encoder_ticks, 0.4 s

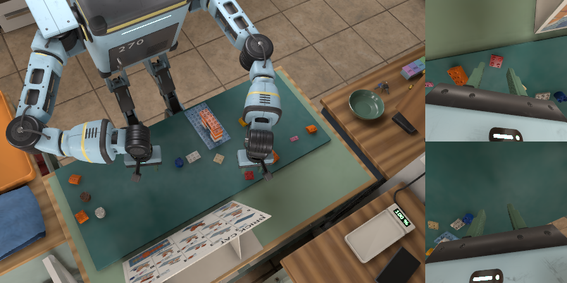R joints 95 42 -78 106 -103 93 -95, 479 -193 898, 0 1 -100, -40 -92 -1, 48. L joints 103 9 -88 45 -97 83 -167, 648 121 869, 1 1 -100, -40 -92 -1, 49. Torso joints 438. Base. Camera 981 -294 2019, -38 27 -88, 51 86 4
3127,2524,1160,3250,880,3103,971,48,3223,2153,1041,2560,942,2993,144,49,438,0,0,2048

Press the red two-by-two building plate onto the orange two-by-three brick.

3126,2525,1160,3249,880,3103,971,48,3185,2230,1033,2701,887,2877,214,49,438,0,0,2048
